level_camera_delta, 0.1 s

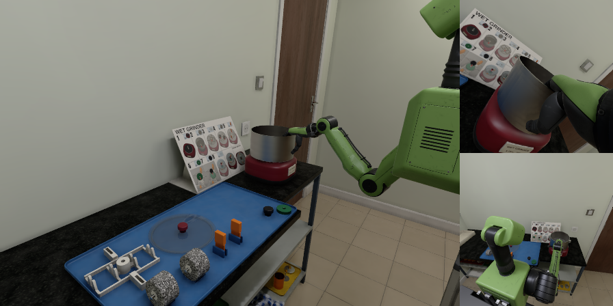R 286 390 1231, -23 93 29, -59 -37 72, 42, tips 15 18 124, 21 76 125, 5 74 125, -12 74 121. Base. Camera 569, 1 33 95, 100 -3 0

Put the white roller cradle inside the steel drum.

R500498500500500500499t500500500i500500500m500501500r500502500 B500500500
